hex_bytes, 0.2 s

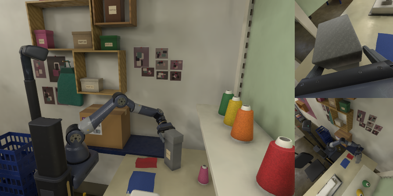R 165 606 1103, 37 57 -73, -89 0 -45, 110. Camera 807, 0 26 96, 100 0 0

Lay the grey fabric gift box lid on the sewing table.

8738077C57FD64A7F9001
